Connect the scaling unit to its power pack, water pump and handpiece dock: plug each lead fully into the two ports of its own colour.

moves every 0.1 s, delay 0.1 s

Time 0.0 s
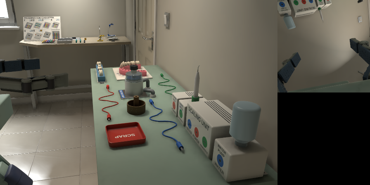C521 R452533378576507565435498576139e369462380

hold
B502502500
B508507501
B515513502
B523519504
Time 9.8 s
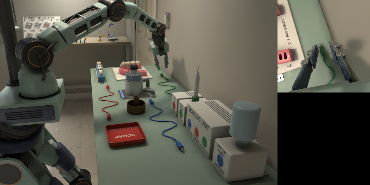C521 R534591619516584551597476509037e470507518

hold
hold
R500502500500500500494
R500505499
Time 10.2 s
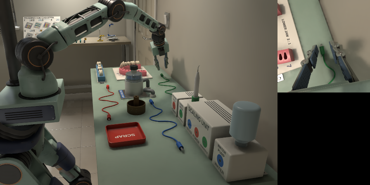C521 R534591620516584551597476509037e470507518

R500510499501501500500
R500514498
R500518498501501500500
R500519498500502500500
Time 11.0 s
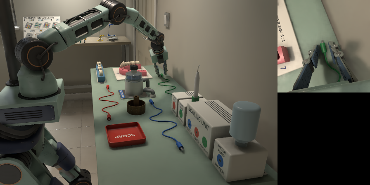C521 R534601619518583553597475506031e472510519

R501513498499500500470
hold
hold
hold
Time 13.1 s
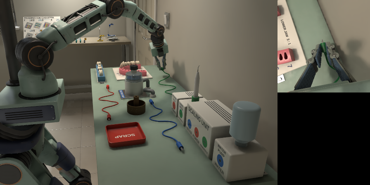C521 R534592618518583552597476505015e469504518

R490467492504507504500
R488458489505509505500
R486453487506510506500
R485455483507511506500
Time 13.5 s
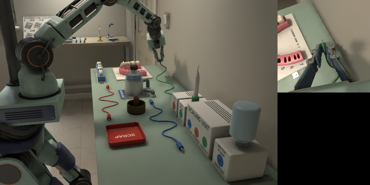C521 R529575614520580557598482491015e465492512

R488463477507511506500
R491474468507510507500
R494483459507510507500
R496492452507510507500
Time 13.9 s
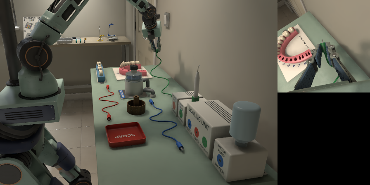C521 R524561602523575562596493473015e457476499

R497498447508510508500
R498500446508509508500
R498500445508509508500
R497500447507509508500
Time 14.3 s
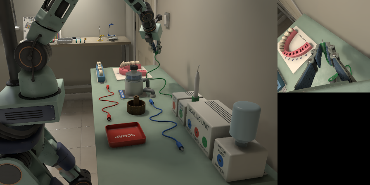C521 R523560579525570567591507459015e455468478

R498500447507509508500e494496451
R498501445508509508500e493499449
R499500445509508508500e492502449
R499500446509508509500
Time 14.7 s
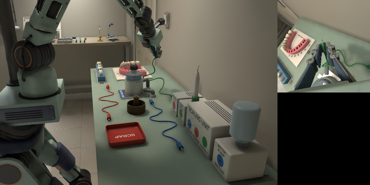C521 R521560555527565571583522448015e452466456

R499500445508508509500
R499501446508508508500
R499501447508508509500
R499501447508508509500
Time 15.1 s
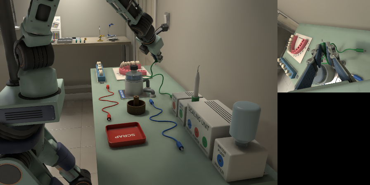C521 R521561531528559575572539442015e446468436

R498501445508507509500
R498501446509507509500
R499501446509507509500
R499501446508507509500
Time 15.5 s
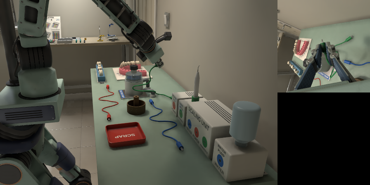C521 R520561507530553579559555441015e437470424

R499502446508507510500
R499503446508507510500
R500504447508506510500
R501511451509506510500
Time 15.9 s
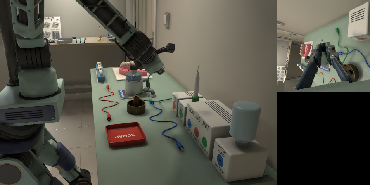C521 R519562484531547582544570443015e431472416

R503520460509506510500
R507532470508506510500
R509541477508505510500
R510547483508505510500
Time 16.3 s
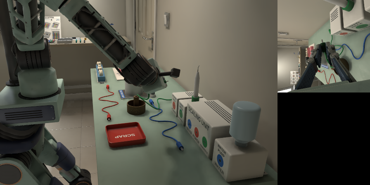C521 R521572467532540586528583451015e434482406

R510549485508506510500
R509546488507505509500
R508538490505504508500
R505526493503503506500
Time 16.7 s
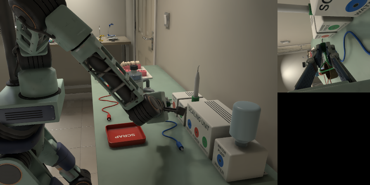C521 R525590461533534588514591460015e443502395

R503516495502502503500
hold
R500502500
hold
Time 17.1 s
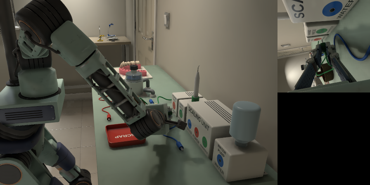C521 R526598459534532589508593463015e446509393

R500500500
hold
hold
R505500497500501499500
R509501494500502498500
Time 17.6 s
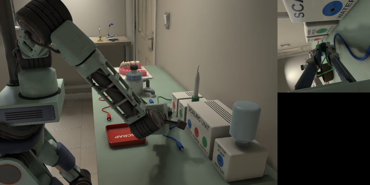C521 R526598459534532588508593463015e446509393

R510502494500502499500
R509501497500502499500
R508500500
R507500501
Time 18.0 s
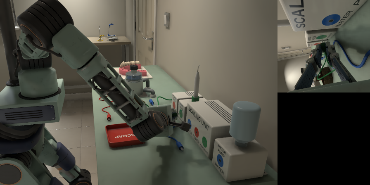C521 R531598457537531587509593463015e447511392

R507500501
R506500501501500500500
R504501500504501501500
R505502500507501501500
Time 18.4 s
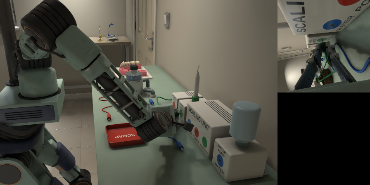C521 R533598457536531588509593464015e449512393

R505502500509501501500
R505502500509501502500
R505501500509502502500
R506501500508502501500
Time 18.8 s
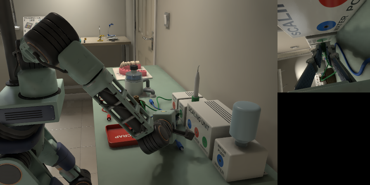C521 R533599457535520592506597477015e450520391

R506501499503502500500
R506499499497502500500
R506499499
hold
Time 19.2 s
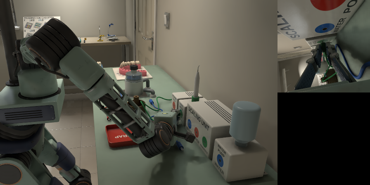C521 R534599458535517592506598480015e451523390

R505500499
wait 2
R506500499
R508500499
R510500500499503499500
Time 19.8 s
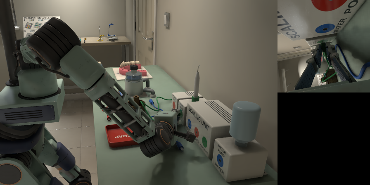C521 R534599458535518592506598479015e451523390

R512500500
R512500500500503499500
R514500500500504499500
R515500500
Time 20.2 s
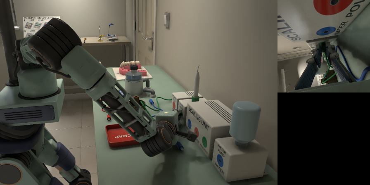C521 R535599458535518592506598479015e452523391

R516500500
hold
R514500500
R510501499500504499500
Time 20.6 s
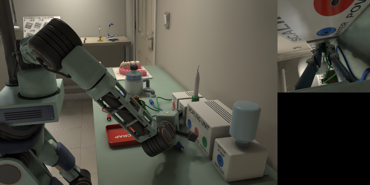C521 R535599458535518592506598479015e452523391

R506501499500503499500
R501501499500502499500
R498501499499501500500
hold
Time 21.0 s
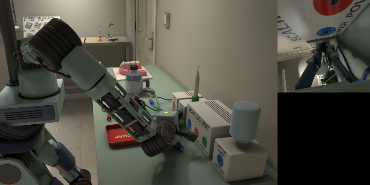C521 R535599458536517592506598479015e451523390

R498501499
R498501498500500500500
hold
R498501498500500500510
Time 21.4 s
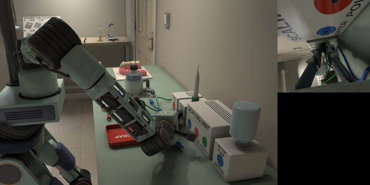C521 R535599458537518591506598479015e451522390

hold
hold
hold
hold
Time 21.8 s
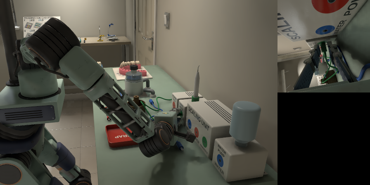C521 R535599457537517591506598479025e451523390

R498500501
R495500501
R491500500
R487500500
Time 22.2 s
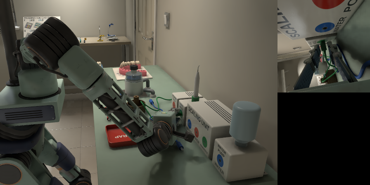C521 R533599458537518591506598479025e450522390

R485500501
R486500501
R490500501
R493500501
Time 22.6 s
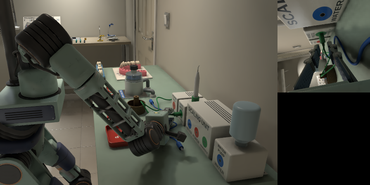C521 R527600458537518591506598479025e446520388

hold
hold
R500500500500499500484
hold
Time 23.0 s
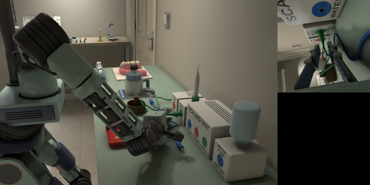C521 R526600458537518591506598479025e445520388

R500500500500500500500
hold
R501500500
R503500500
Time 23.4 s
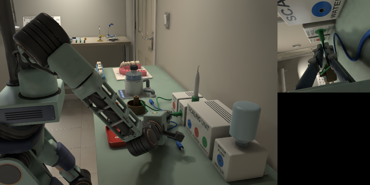C521 R526600458536518591506598479008e446520388

R506500501
R507500501500501500500
R508500501
R508500501500502500500
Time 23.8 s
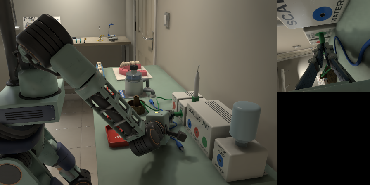C521 R528600458537518591506598479008e447520388

R512499501
R514499500
R516499499500503499500
R517499498
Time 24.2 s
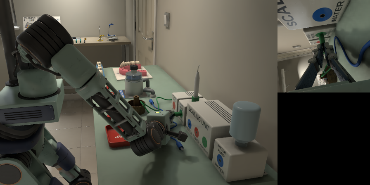C521 R529600458536518592505598479008e447521389

R518498498
R517499499
R517499502
R517500505
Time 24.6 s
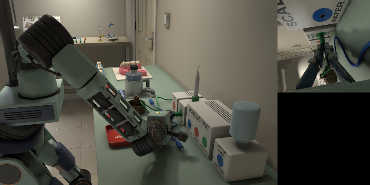C521 R529600458536518592506598479008e448521389

R516500506
R517500505
R519500504
R520500503
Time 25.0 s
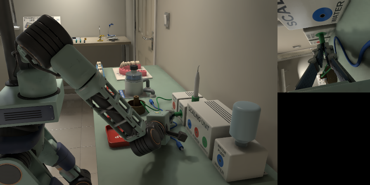C521 R529600458536518591506598479008e448521389

R520499503
R516499502
R511499502500503499500
R507500501
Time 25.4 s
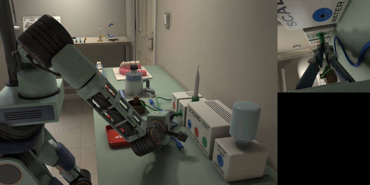C521 R529600458536518592506598479008e448521389

R503500501500502499500
R502500501
hold
R503500501500501500500
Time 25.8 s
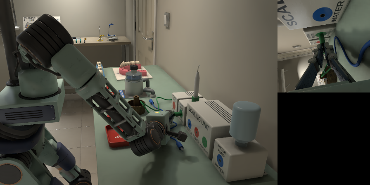C521 R528600458537518591506597479008e447521389

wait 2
R502500500
R501500500
R500500500
R499500500500501500519
hold
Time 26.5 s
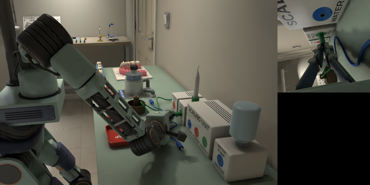C521 R528600458537518591506597479008e447520388

hold
hold
R499499499
R498497494
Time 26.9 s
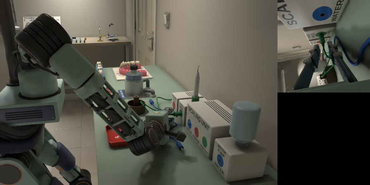C521 R528600458538518591506598479027e446520388

R498495489
R497492485
R496488484499500499500
R496485489496500498500
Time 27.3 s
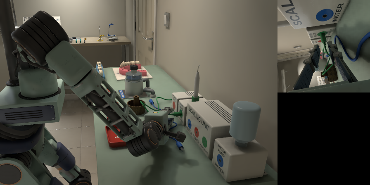C521 R527598455538518591506597478027e444518388

R495481497493500496500
R494474502489500494500
R493469504485500493500
R493470511483499492500
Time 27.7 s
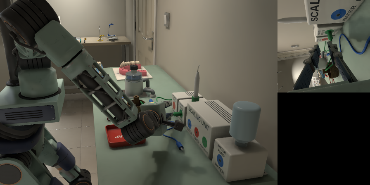C521 R525589452539525588511594468027e439506390

R494476518483498492500
R496485526483498492500
R498491533483498492500
R498495538483497492500
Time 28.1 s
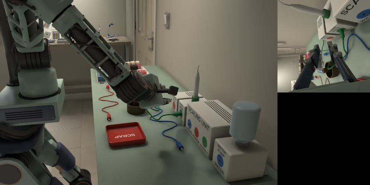C521 R523579458542541581521583448027e432486401

R498496539483497493500
R498496539482497493500
R499496539482497493510
R499496539482496494500
